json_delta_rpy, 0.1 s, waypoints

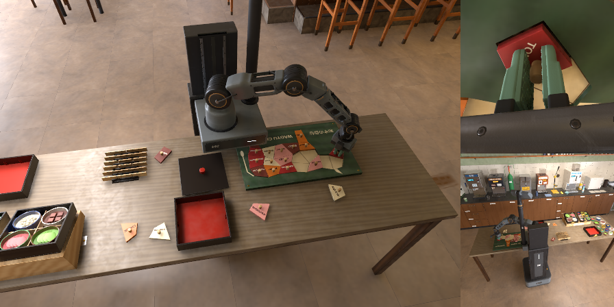R 251 541 24, 0 0 -100, 80 59 0, 12. Base. Camera 1076 -150 1148, -63 12 -77, 19 98 0

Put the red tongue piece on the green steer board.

{"arm": {"position": {"x": -1.2, "y": 2.4, "z": -1.7}, "rotation": {"roll": 0.1, "pitch": 0.0, "yaw": 0.0}, "grip": 0.00}}
